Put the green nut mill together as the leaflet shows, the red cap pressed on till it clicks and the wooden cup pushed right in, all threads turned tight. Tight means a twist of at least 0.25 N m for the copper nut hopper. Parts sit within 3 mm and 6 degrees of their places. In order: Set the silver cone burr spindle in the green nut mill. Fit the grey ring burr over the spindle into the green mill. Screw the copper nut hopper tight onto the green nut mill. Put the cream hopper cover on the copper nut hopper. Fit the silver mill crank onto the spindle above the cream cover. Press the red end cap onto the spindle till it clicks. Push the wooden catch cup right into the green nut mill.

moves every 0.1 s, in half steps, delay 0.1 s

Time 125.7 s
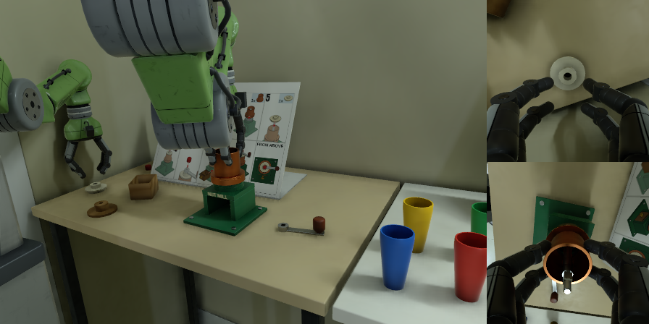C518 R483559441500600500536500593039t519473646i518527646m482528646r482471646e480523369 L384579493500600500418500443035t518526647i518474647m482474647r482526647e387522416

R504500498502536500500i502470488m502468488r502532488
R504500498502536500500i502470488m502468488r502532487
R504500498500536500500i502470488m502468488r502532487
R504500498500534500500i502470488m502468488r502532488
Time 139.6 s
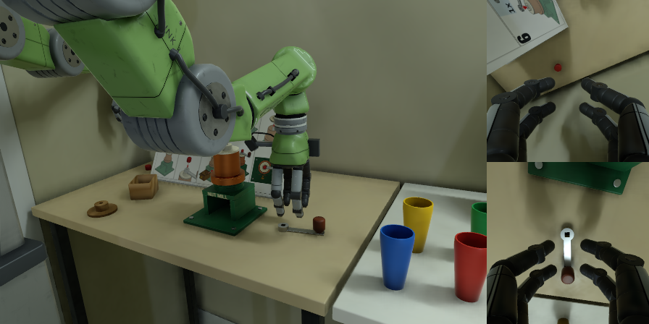C518 R516579417500600500533500594031t518476646i518524647m482524647r482477646e479519349 L409554526494599509414500449031t518524647i518476647m482476647r482524647e399500444

L508604529508502503500
L508600529t500499500i500501500m500501500r500499500
L508580522506504502500
L507554516
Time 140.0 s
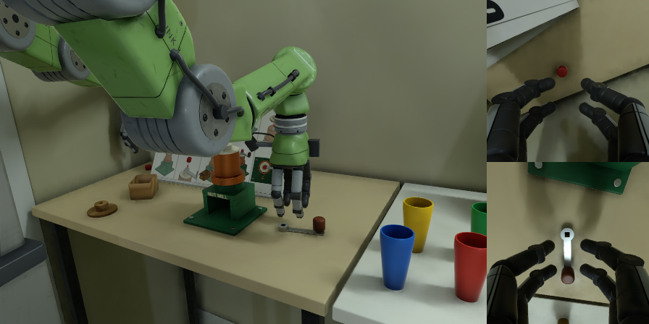C518 R516579417500600501533499594031t518476646i518524647m482524647r482477646e479519349 L410575532493599511414499450030t518523647i518476647m482477647r482523647e400503449

L504528506
L504508500504500500500
hold
hold
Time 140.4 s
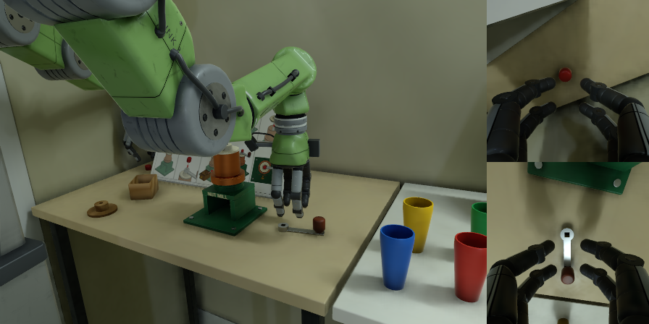C518 R516579417500600500533499594031t518476646i518524647m482524647r482477646e479519349 L410581534493599513413500451029t518523647i518477646m482477647r482523647e401502451

hold
hold
L502500498
L504500498
hold
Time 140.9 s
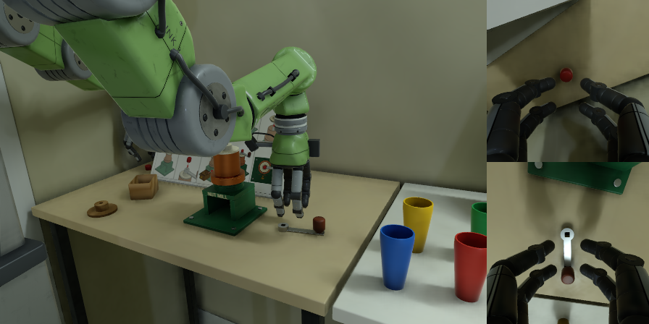C518 R516579417500600500533500594031t518476646i518524647m482524647r482477646e479519349 L411581534493599513413500451029t518523647i518477646m482477647r482523647e401503451

hold
hold
R498520498500502500500
R496540498500504500500
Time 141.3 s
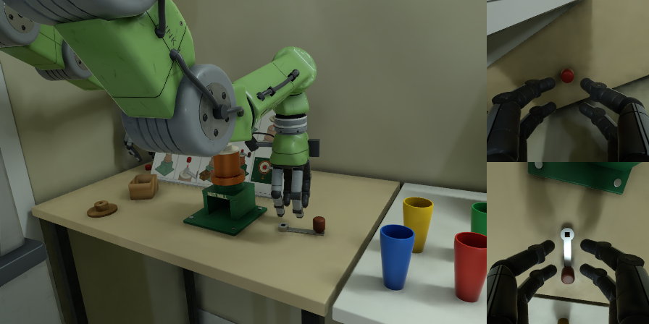C518 R516581417500600500534500594031t518476646i518524647m482524647r482477646e479519349 L411581534493599514413500451029t518523647i518477646m482477647r482523647e401503451

R496546498
R498540498t500502500i500497500m500497500r500502500
R498526498t500505500i500495500m500495500r500504500
R500512498i500495500m500495500r500504500
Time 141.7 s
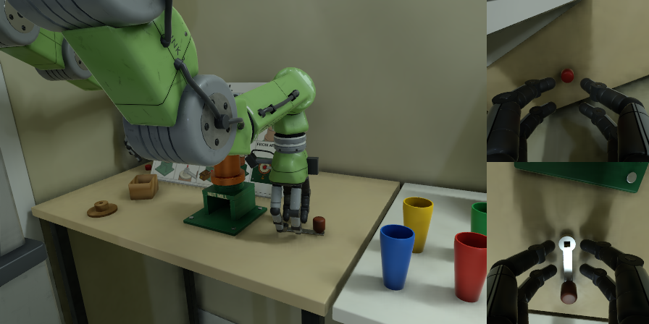C518 R515589417500600500535500594029t518478646i518523647m482523647r482477646e479521349 L411581534493599514413500451029t518523647i518477646m482477647r482523647e401503451

Rt500505500i500495500m500495500r500504500
R500498498t500505500i500495500m500495500r500504500
Rt500505500i500495500m500495500r500504500
Rt500499500i500499500m500495500r500504500
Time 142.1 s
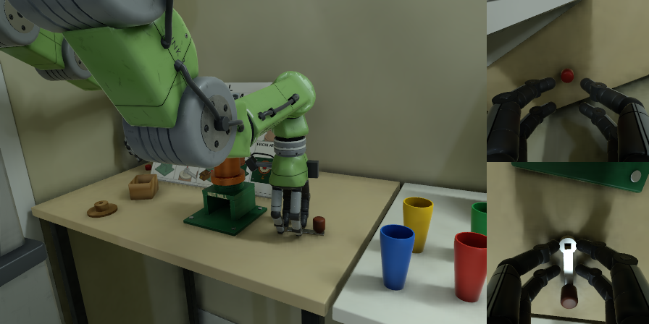C518 R515589417500600500535500594019t518483647i518518647m482516647r482482646e479522349 L411581534493599514413500451029t518523647i518477646m482477647r482523647e401503451

Rm500495500r500504500
Rm500495500r500504500
Rm500495500r500504500
Rm500495500r500505500
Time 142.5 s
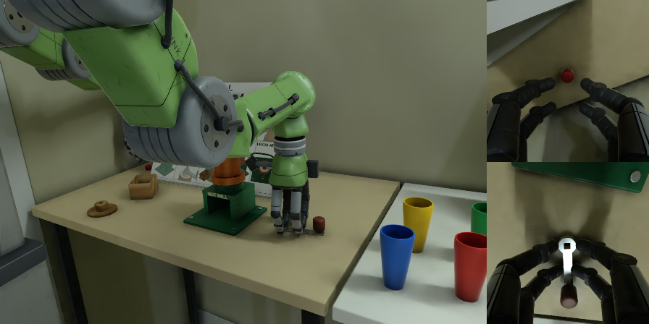C518 R515589417500600500535500594020t518481647i518518647m482511647r482487646e479522349 L411581534493599514413500451029t518523647i518477646m482477647r482523647e401503451

Rm500499500
Rt500503499i500495498m500496498r500503499
Rt500507497i500489496m500490495r500508496
Rt500508497i500488495m500489495r500509495
Rt500509497i500488496m500489496r500510496
Rt500509497i500487495m500488495r500511495
Rt500510497i500486495m500487495r500513495
Rt500511496i500485494m500486493r500514493
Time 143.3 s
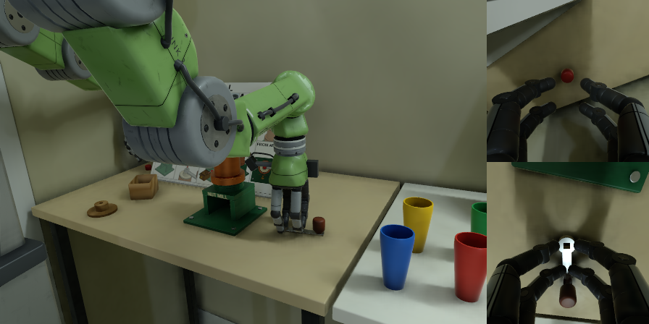C518 R515589417500600500535499594016t518483646i518515646m482507646r482490646e479522349 L411581534493599514413500451029t518523647i518477646m482477647r482523647e401503451

R498496498t500512496i500484494m500485493r500516493
R492474503500502502500t500513495i500483493m500483492r500517492
R487448509500504500500
R475424518500506500500
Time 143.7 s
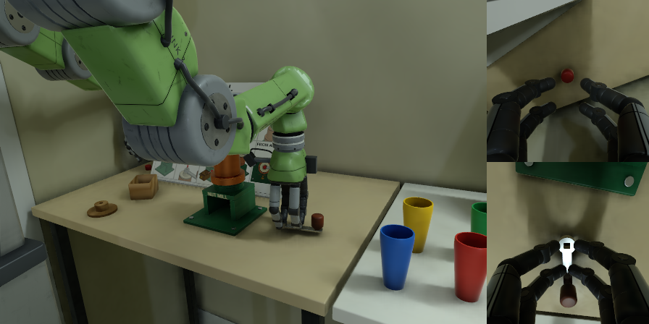C518 R514586418500600501536499593016t518483646i518515646m482507646r482490646e479521349 L411581534493599513413500451029t518523647i518477646m482477647r482523647e401503451

R468408524500508500500
R462402527500510500500
R460402529498510502500
R460402529498510502500e508458533 Le500500502
